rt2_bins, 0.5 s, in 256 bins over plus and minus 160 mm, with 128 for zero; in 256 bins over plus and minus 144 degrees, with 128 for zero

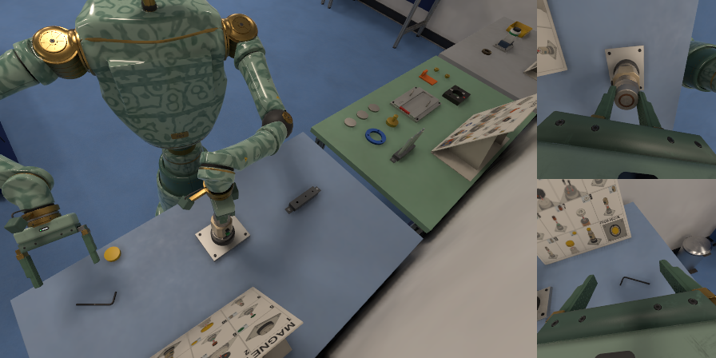R 551 -324 158, 81 13 -57, 15 -99 0, 110. L 516 52 166, 0 0 -100, -100 -2 0, 36. Base. Camera 866 -15 855, -50 28 -82, 35 93 10

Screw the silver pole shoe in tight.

0 128 128 128 128 128 128 1 128 129 128 128 128 128 139 128 128 128
